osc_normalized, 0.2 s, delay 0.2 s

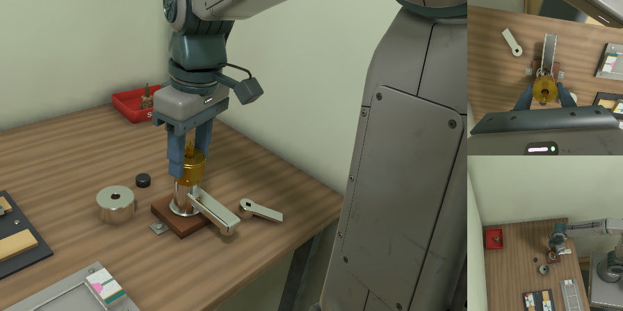R 432 -1 109, 0 0 -100, -50 87 0, 48. Camera -28 205 452, 72 -44 -54, -45 -88 12

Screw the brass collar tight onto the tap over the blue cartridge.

[0.000, 0.000, 0.006, 0.001, -0.002, 0.206, -0.15]
